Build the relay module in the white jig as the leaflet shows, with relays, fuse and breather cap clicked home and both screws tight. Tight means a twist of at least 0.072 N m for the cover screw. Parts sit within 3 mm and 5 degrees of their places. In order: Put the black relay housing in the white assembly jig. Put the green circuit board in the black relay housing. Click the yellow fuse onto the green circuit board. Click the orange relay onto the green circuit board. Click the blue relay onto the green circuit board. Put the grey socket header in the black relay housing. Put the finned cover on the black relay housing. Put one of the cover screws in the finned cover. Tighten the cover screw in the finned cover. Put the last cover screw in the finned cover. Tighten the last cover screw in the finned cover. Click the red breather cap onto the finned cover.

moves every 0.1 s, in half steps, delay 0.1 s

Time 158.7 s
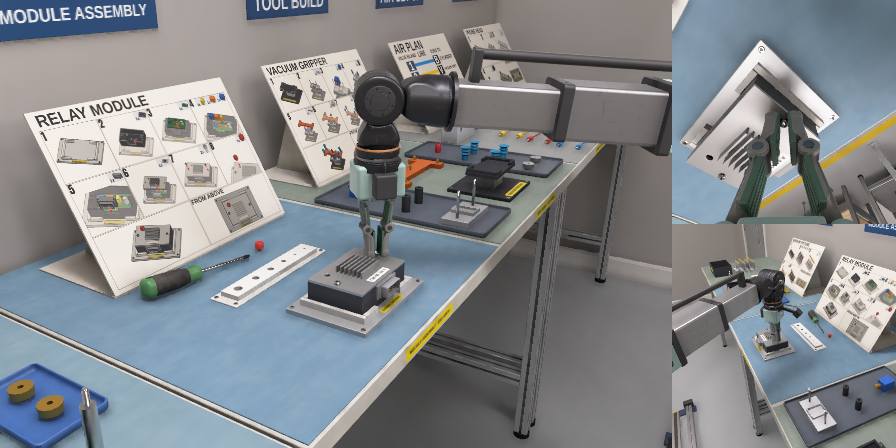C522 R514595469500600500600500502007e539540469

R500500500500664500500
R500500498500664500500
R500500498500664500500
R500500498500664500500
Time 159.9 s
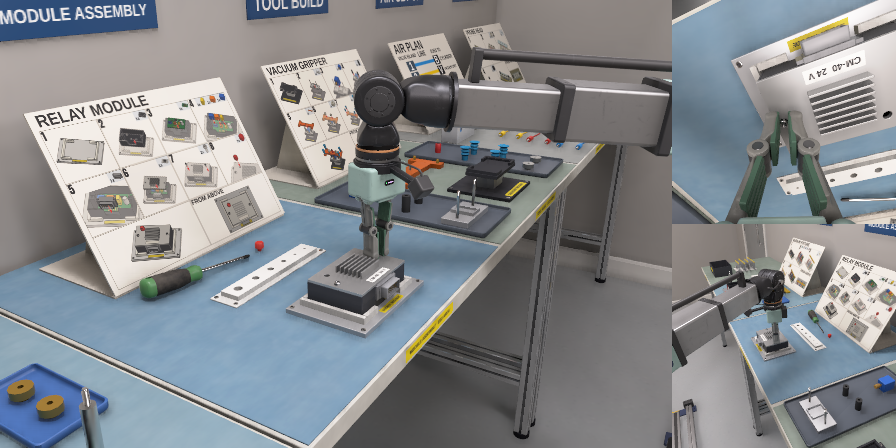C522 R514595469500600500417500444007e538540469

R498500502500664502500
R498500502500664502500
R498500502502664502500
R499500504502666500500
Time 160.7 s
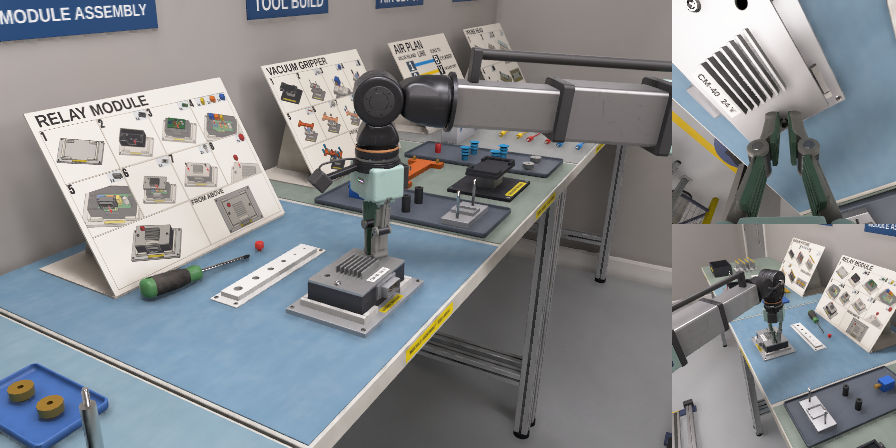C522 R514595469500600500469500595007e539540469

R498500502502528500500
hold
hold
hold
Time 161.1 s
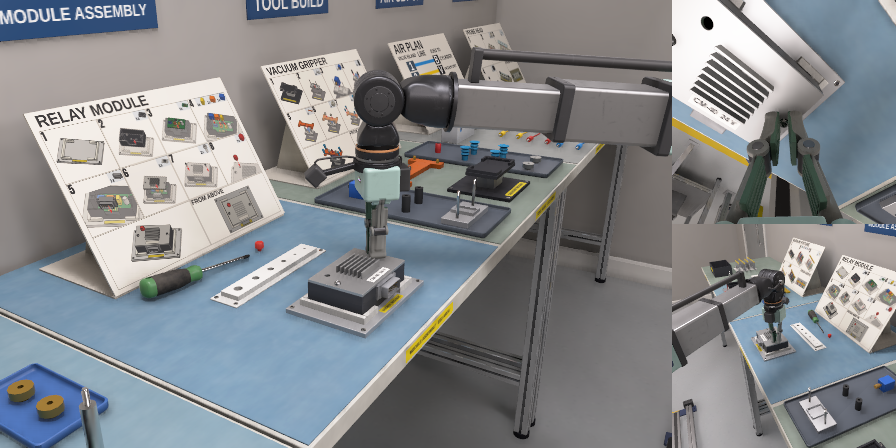C522 R514595469500600500481500598007e538540469

R500500502500492500515
R500500502500478500509
R498500502500436500500
R500500500500394500500
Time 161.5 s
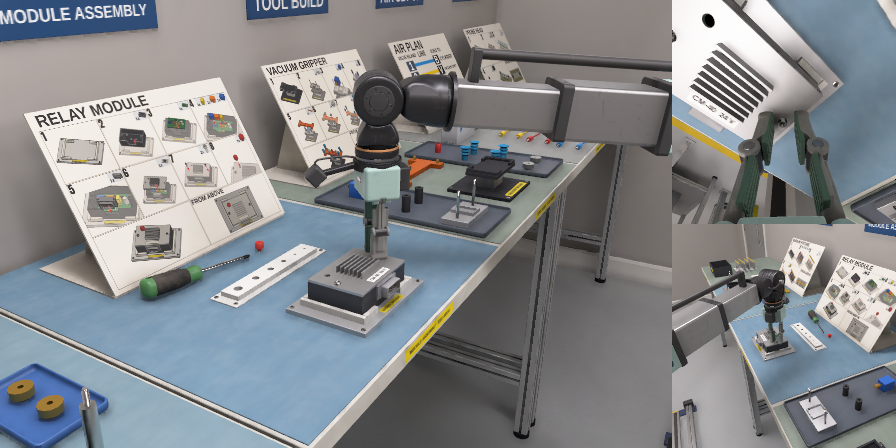C522 R514595469500600500475500597021e538540469

R500500500500360500500
R500500500500344500500
R500500498500338500500
R500500498500336500500
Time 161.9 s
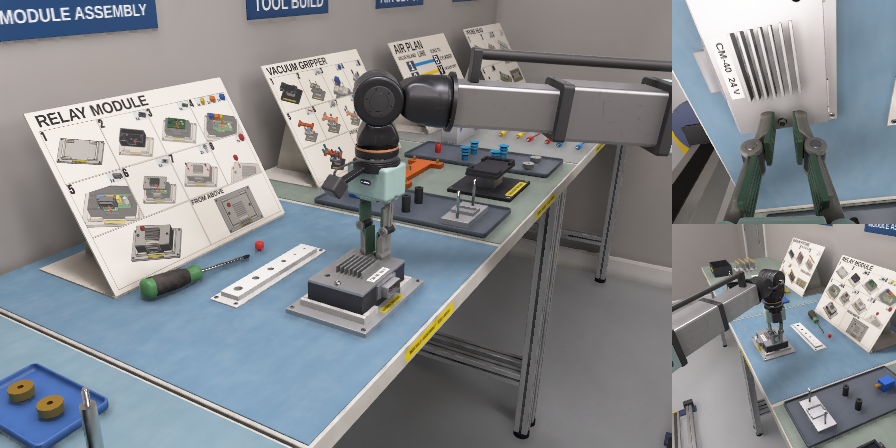C522 R514595469500600500411500546017e538540469

R500500498500336500500
R500500500500336500500
R500500500500336498500
R500500500500336498500
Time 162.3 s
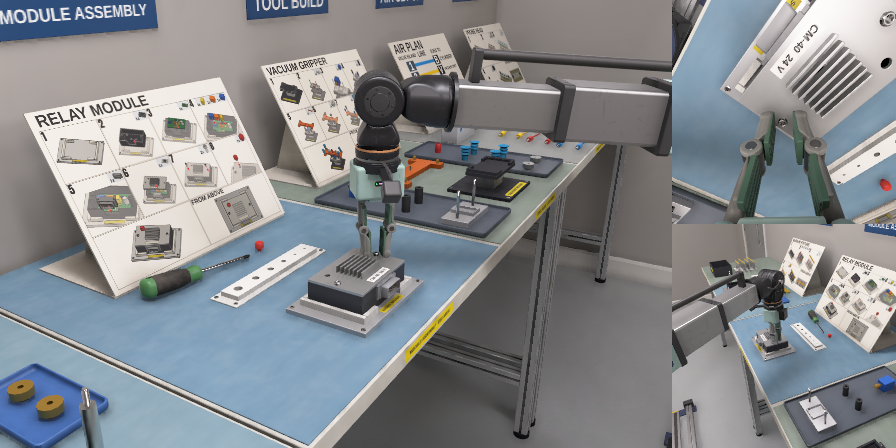C522 R514595469500600500409500459017e539540469

R500500500500336498500
R502500500500336500500
R502500500500334500500
R502500500500334500500
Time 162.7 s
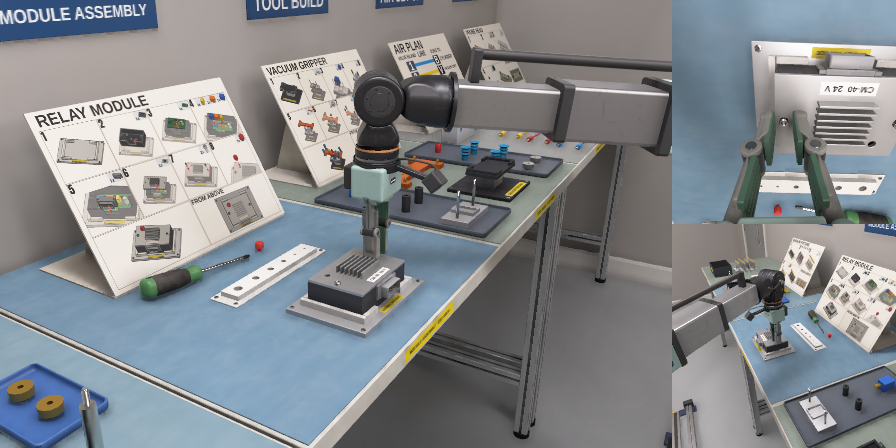C522 R514595469500600500475500403017e539540469

R500500500500334498500
R500500500500336498500
R500500500500336498500
R500500500500336500500
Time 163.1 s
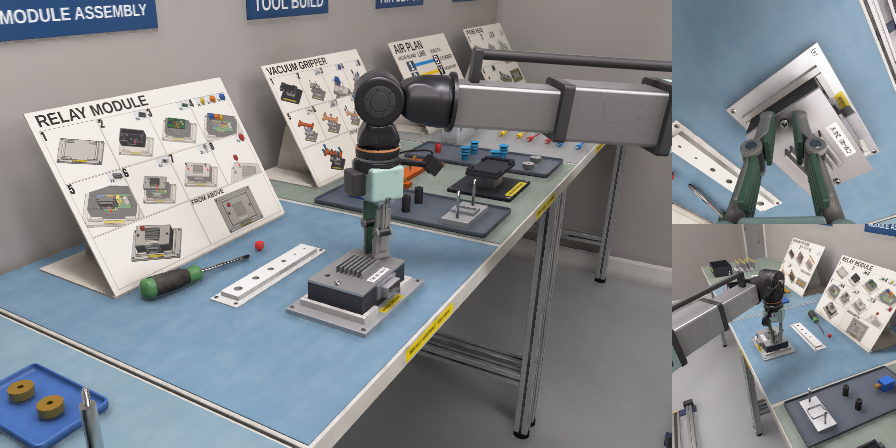C522 R514595469500600500560500420017e539540469

R500500500500336500500
R500500500500336500500
R500500500500336500500
R500500502500336500500
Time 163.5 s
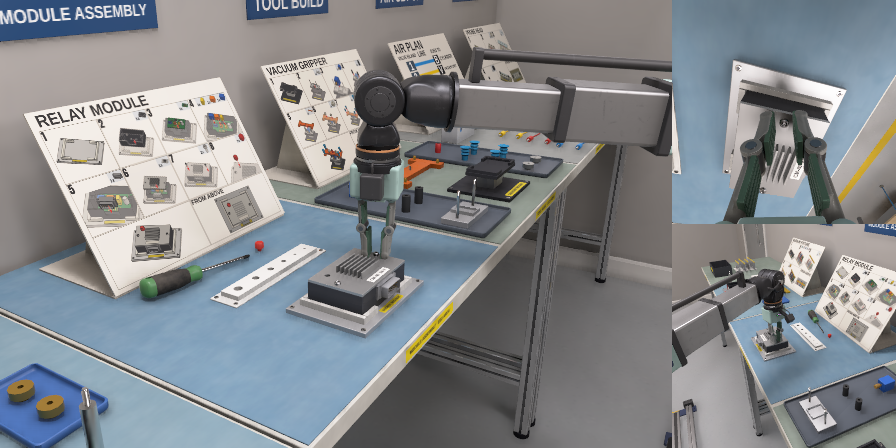C522 R514595469500600500600500497017e539540469

R500500502500334500500
R500500502500334498500
R500500500500336498500
R500500500500344498500
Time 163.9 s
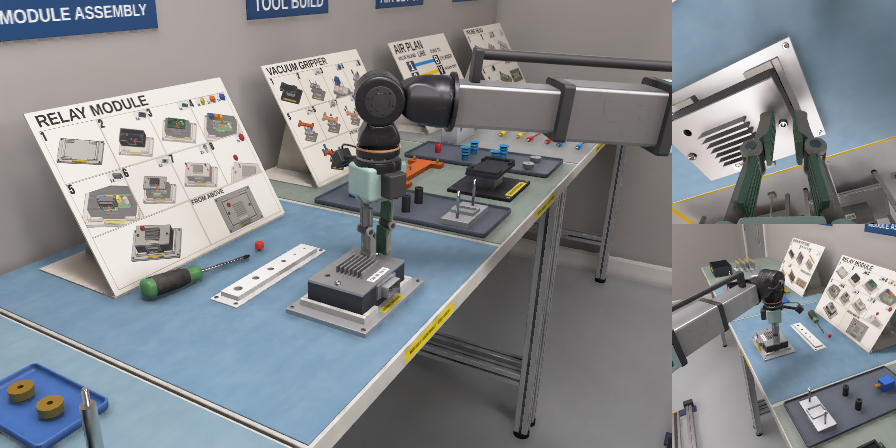C522 R514595469500600500565500576017e539540469

R500500500500386500500
R500500500500432500500
hold
hold
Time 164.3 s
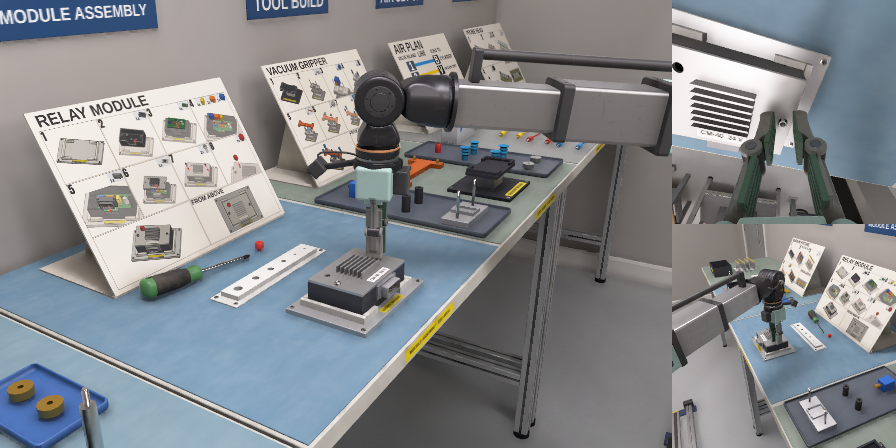C522 R514595469500600501520499598017e539540469

hold
hold
R500500500500508500483
R500500500500522500500
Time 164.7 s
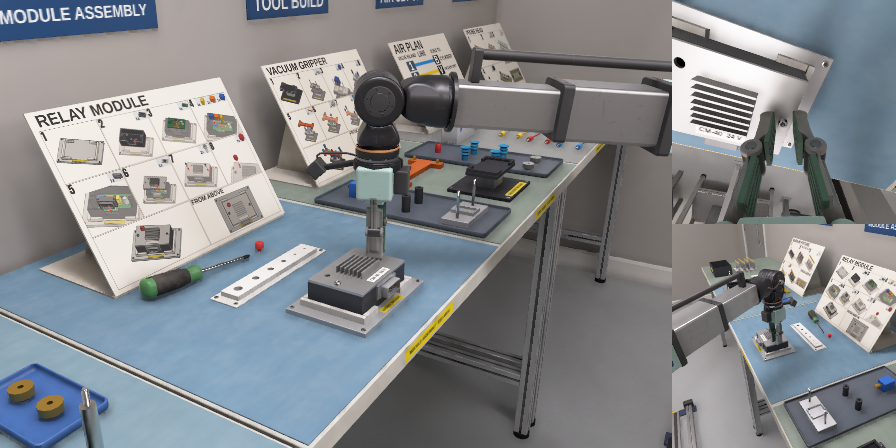C522 R514595469500600501520499598014e539540469

R500500500500564500500
R500500502500606500500
R500500502500640500500
R500500500500656500500
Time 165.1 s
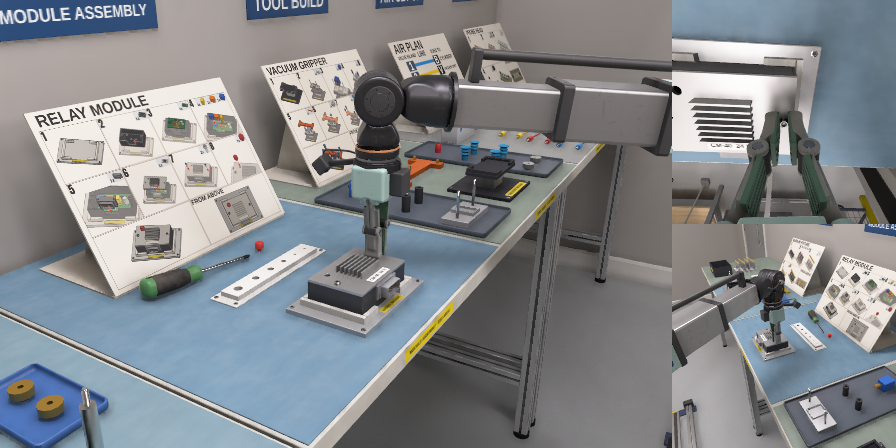C522 R514595469500600500561500579008e538540469

R500500500500662500500
R500500500500664500500
R500500500500664500500
R500500500502664500500
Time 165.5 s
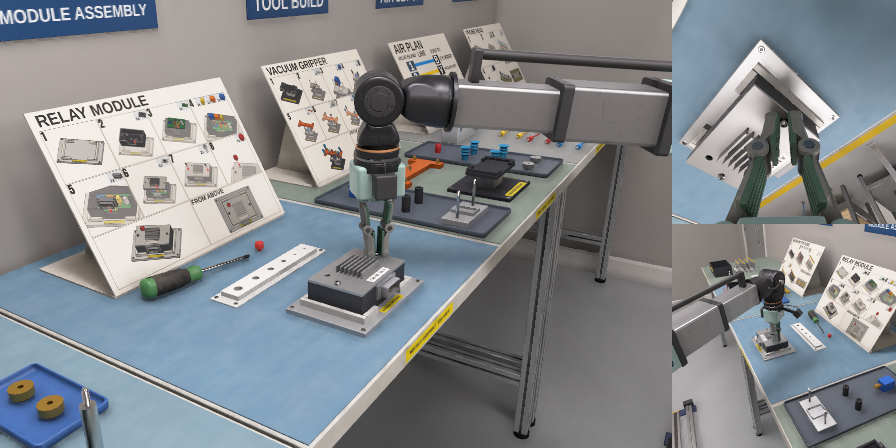C522 R514595469500600500600500503008e539540469

R500500500502664500500
R500500498502664500500
R500500498500664500500
R500500498500664502500
